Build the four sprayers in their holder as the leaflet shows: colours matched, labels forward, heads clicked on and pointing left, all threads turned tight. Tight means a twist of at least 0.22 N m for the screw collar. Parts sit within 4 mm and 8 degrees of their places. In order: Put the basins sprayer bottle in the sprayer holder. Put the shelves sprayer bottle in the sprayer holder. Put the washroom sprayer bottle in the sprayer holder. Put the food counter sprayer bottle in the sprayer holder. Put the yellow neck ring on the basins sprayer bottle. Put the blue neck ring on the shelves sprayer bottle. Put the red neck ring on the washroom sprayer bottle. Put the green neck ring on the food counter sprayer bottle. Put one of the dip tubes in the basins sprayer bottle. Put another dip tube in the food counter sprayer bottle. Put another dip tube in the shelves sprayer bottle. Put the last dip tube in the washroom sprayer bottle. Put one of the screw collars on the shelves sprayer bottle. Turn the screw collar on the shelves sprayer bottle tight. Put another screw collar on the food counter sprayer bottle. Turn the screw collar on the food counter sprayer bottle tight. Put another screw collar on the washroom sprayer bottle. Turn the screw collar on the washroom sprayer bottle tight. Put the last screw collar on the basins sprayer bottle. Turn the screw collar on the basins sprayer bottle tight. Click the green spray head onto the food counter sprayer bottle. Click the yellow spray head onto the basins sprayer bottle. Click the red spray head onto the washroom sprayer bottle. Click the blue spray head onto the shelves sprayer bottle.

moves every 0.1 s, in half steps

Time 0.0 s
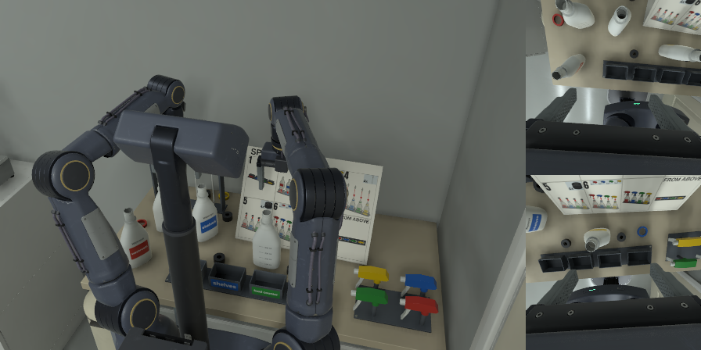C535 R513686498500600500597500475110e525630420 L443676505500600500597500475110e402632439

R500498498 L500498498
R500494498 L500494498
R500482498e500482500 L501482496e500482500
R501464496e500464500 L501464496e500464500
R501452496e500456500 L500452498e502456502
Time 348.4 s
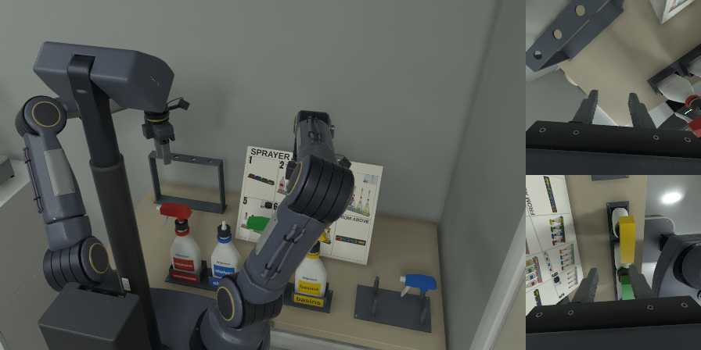C535 R526687480492600501477500403046e523614402 L426692546500600500553500415046e373628488

R614516478500500500500
R614522478
R612530480502500500500
R610536480502500500500
R610540480500500500500e480490592
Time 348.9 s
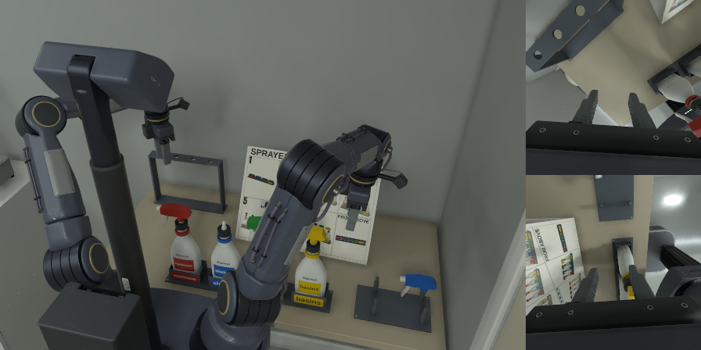C535 R557695475490600502477500403046e519612411 L426691546500600500553500415046e373628488

R606544483
R608550484
R604556483
R600562482501502496500
R597568484499502492500
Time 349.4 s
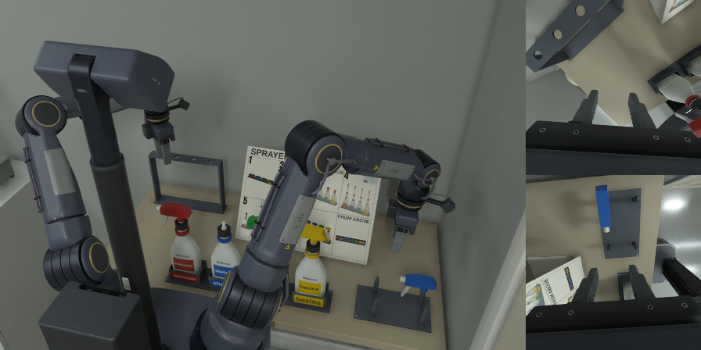C535 R586710470492600501476499403046e524618438 L426692546500600500553500415046e373627488

R593572485499500492500
R589576487499500490500
R576578489499502490500
R557572494499502492500
R535556497
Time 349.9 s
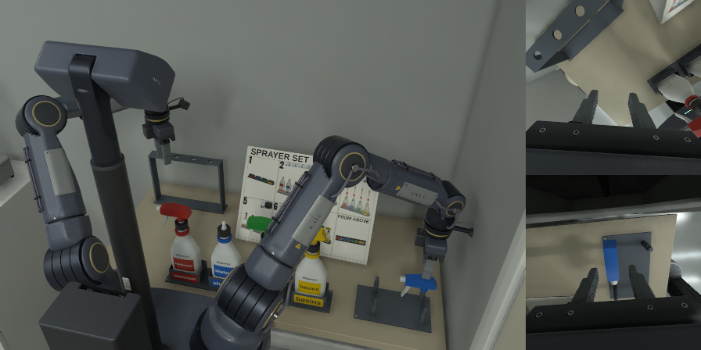C535 R607731467499600500475499403046e539633452 L426691546500600500553500415046e373627488

R516538498501500496500
R504518499
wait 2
R498498500
hold
R496498501
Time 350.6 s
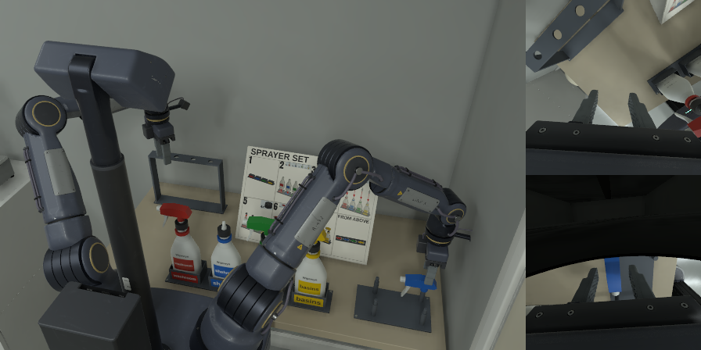C535 R608734467500600500475500403046e542636453 L426691546500600500553500415046e373627488

hold
hold
hold
R498516498
R500534498
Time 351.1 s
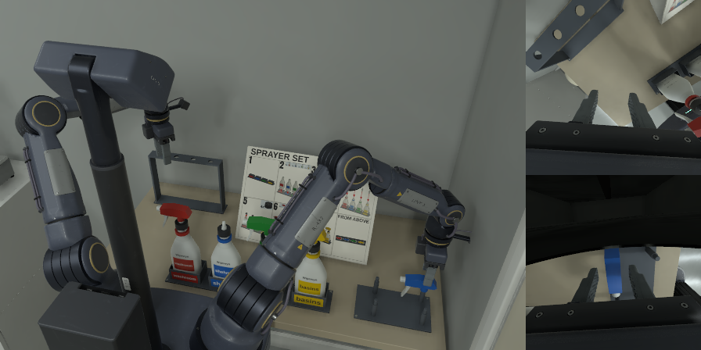C535 R608737468500600500475500403046e542637453 L426691546500600500553500415046e373627488

R500540498
R500534498
R498520498
R500504498
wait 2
R498498500500500500460
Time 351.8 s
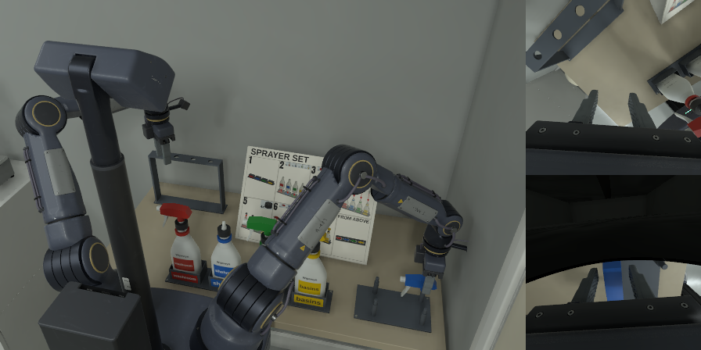C535 R608743468500600500475500403046e545640455 L426691546500600500553500415046e373627488

R498498498500500500460
R498498498500500500460
R498498498500500500461
hold
hold
R498496500
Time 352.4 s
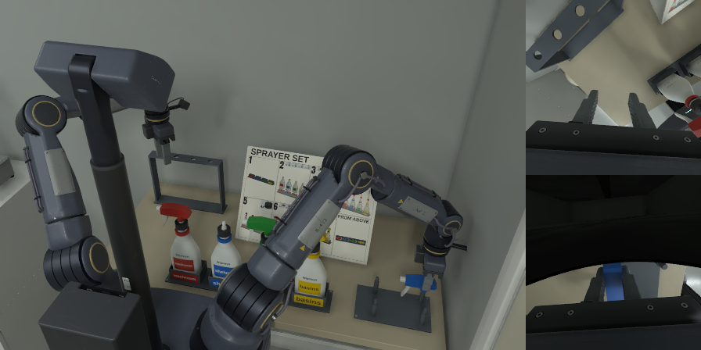C535 R608743467500600500475500403023e545640455 L426691546500600500553500415046e373627488

R498482500
R496464499
R488452498
R476444500
R450438507
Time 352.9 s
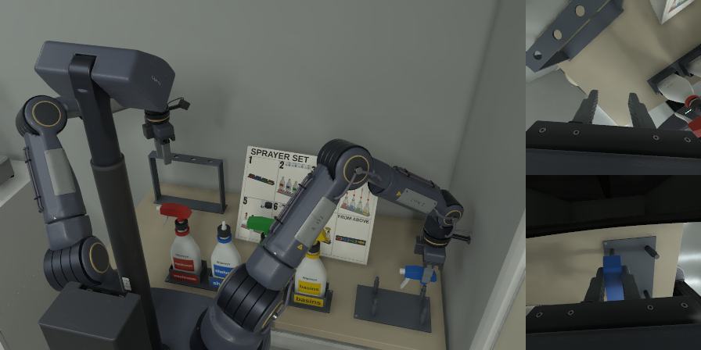C535 R606734468500600500475500403023e541635453 L426691546500600500553500415046e373627488

R426436509500502500500e434442478
R409436513e425438471
R401436516
R398438517500502502500
R398438521500504502500
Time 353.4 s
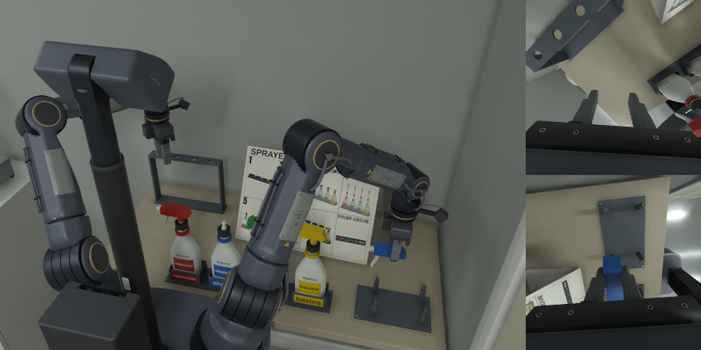C535 R582717472500600500474501403023e522618441 L426692546500600500553500415046e373627488

R399438524
R399436524500504500500
R402434522
R402434522
R402434520498502502500
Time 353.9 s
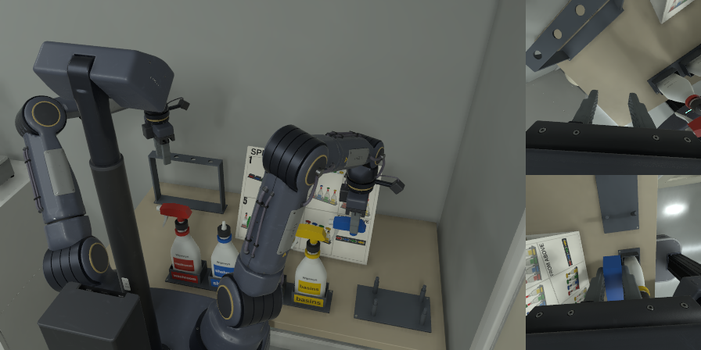C535 R555700478501600501471501404023e514611418 L426691546500600500553500415046e373627488

R398434517498504502500
R399434515
R397436511
R394442509
R388448506
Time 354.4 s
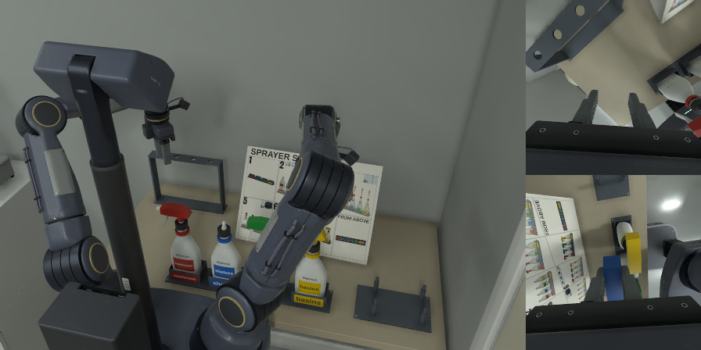C535 R527683482500600500470500405023e523614405 L426691546500600500553500415046e373628488

R386460503500498500500
R383474501
R381492497500496502500
R382508495500496502500
R392524492500496502500
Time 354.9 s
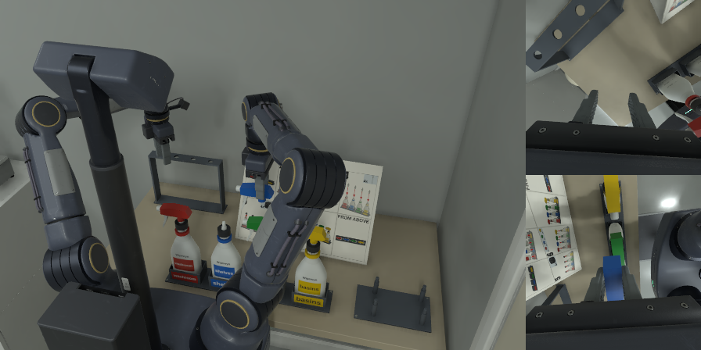C535 R496678483501600500472500404023e519612408 L426692546500600500553500415046e373628488

R400534491
R416538492500496502500e453488517
R430540492e451488515
R446540494502498500500
R462536494502498500500
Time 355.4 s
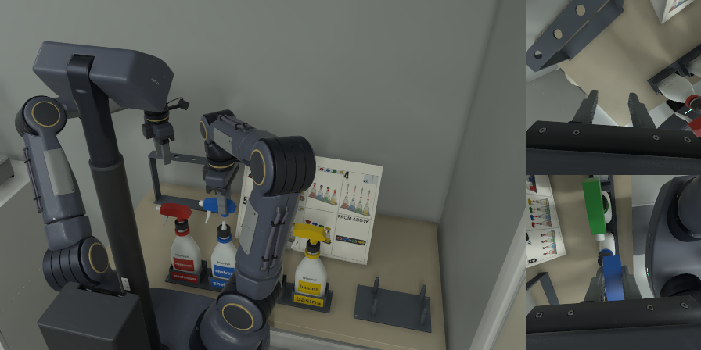C535 R474688481501600500475500403023e507609413 L425691546500600500553500415046e373627488

R479530495
R490520497
R498510498
R500502498
hold
hold
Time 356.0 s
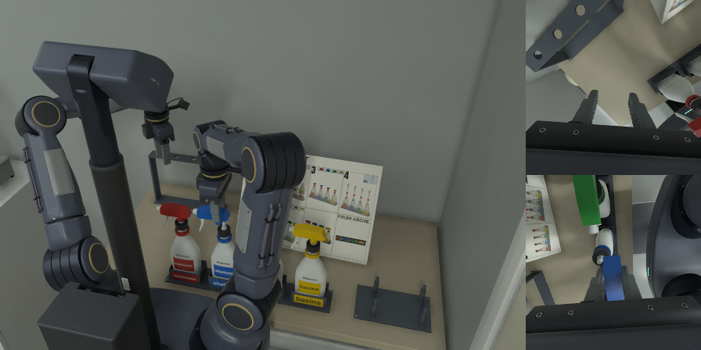C535 R471693480500600500476500403023e504609414 L426692546500600500553500415046e373628488

hold
hold
R503500496
hold
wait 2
R505502509500500502500
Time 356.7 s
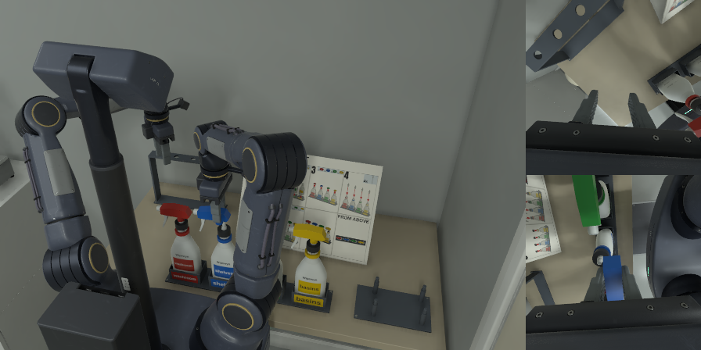C535 R472694480500600500476500403023e504609414 L426692546500600500553500415046e373628488

R507504519501500506500
R509504522501500506500
R509504520501500504500
R508504513501500504500
R505506507
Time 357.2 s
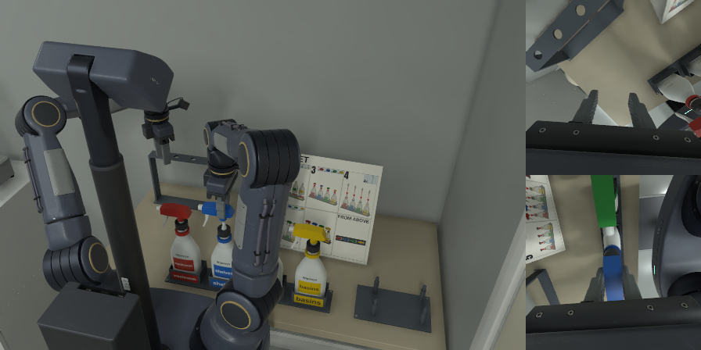C535 R474695486495600501476499403023e502608417 L426692546500600500553500415046e373628488

R502506502
R500506500
R500508498
R501510496
R501512496
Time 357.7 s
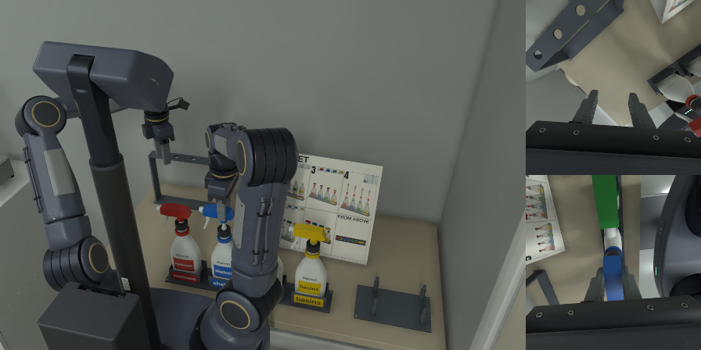C535 R474698486495600501476499403023e501608418 L426692546500600500553500415046e373627488

R500512498
hold
hold
hold
R500510498
R500516498
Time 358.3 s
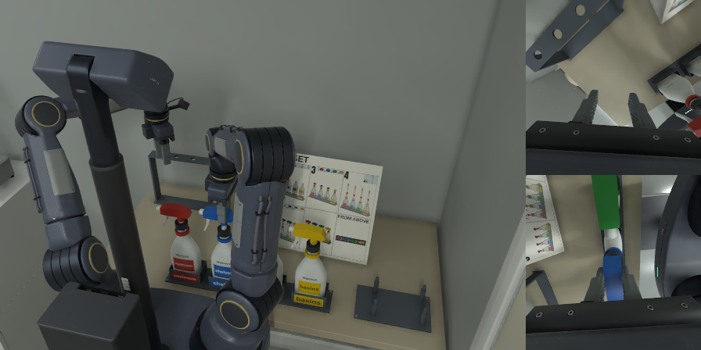C535 R474700486495600501476499403023e500608419 L426692546500600500553500415046e373627488

R501520496
R501522496
R501524496
R501522496
R501522496
R501520496
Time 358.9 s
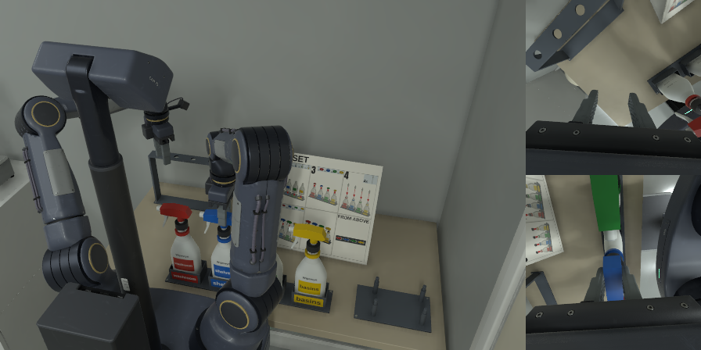C535 R474702487495600501476500403023e499608420 L426692546500600500553500415046e373628489

R501510496
R501500496
R501498496
hold
hold
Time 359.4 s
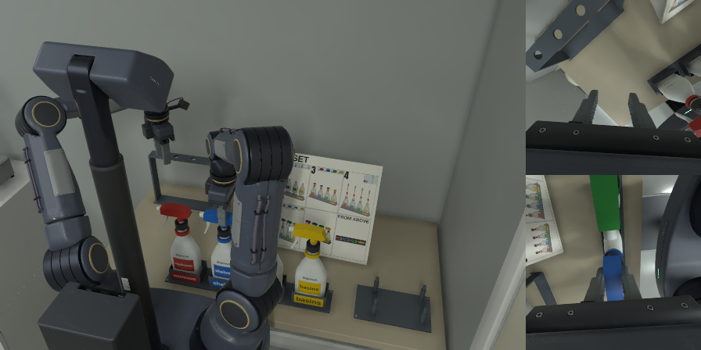C535 R474702486495600501476500403023e500608419 L426692546500600500553500415046e373628488

hold
R500498498500500500523
hold
hold
hold
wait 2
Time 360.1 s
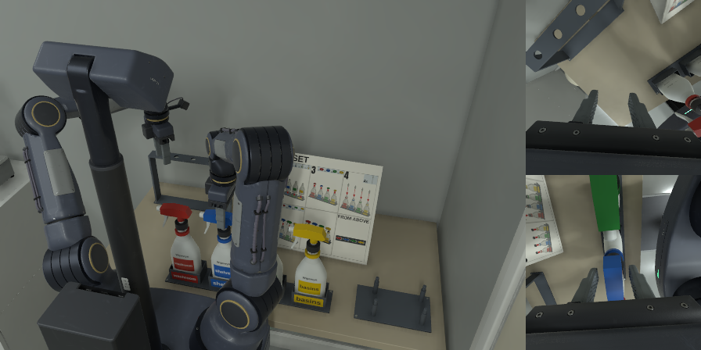C535 R474702486495600501476500403046e500608419 L426691546500600500553500415046e373627488

R500496498
R498482498
R501464496
R503446494
R511438492
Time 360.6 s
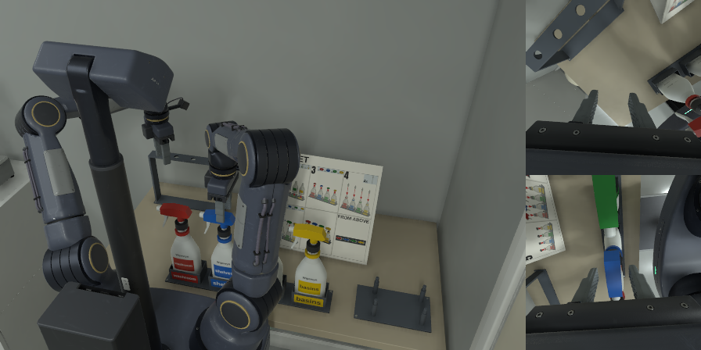C535 R474695486495600501476500403046e503609417 L426692546500600500553500415046e373627488

R527446480
R547458467
R570460452
R583462442
R586466440
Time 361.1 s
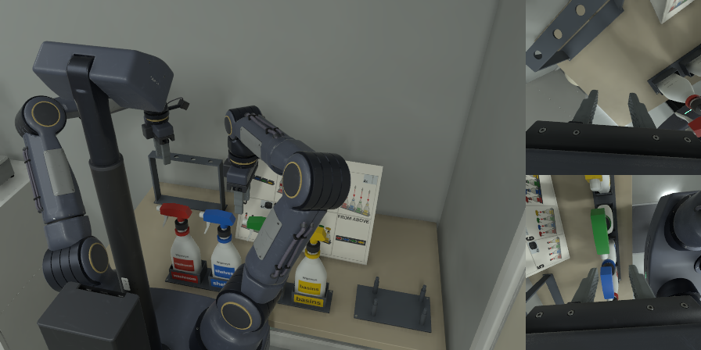C535 R489682476495600501476500403046e525615405 L426692546500600500553500415046e373628488

R577470447e593556457
R559478458
R536486473
R516492486
hold
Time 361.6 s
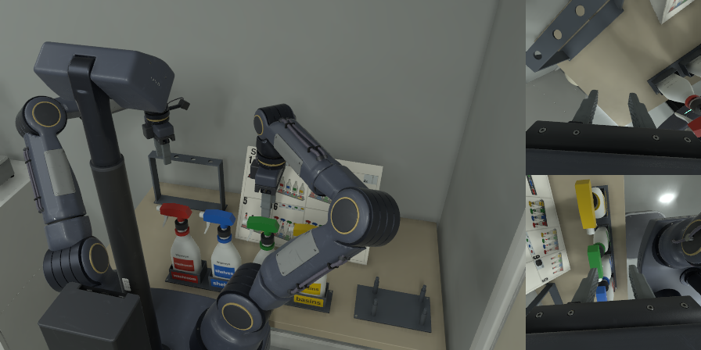C535 R503677468495600501476500403046e540625397 L426691546500600500553500415046e373628488

hold
R498500498
hold
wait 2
R496500497
hold
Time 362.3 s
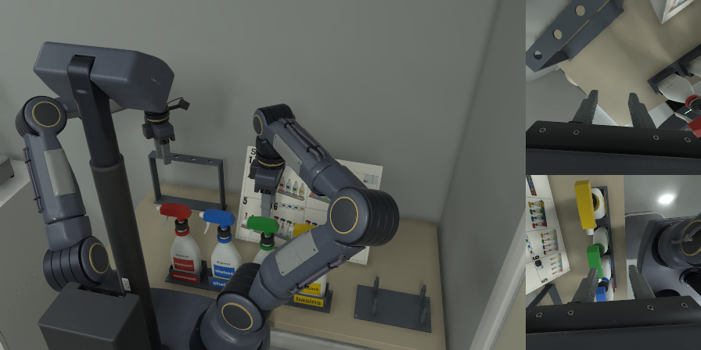C535 R503677467495600501476500403046e540625397 L426692546500600500553500415046e373628488

hold
hold
hold
hold
hold
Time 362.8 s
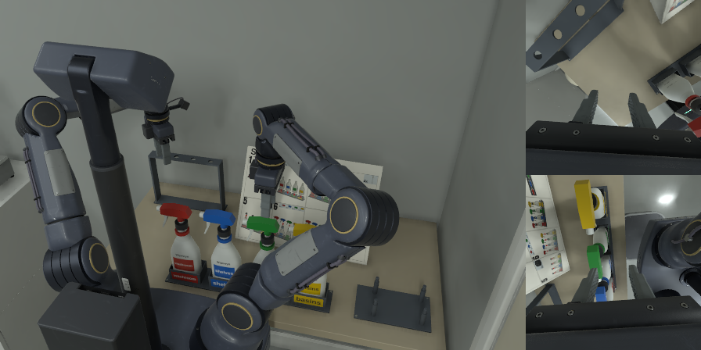C535 R503677467495600501476500403046e540625397 L426692546500600500553500415046e373628488

hold
hold
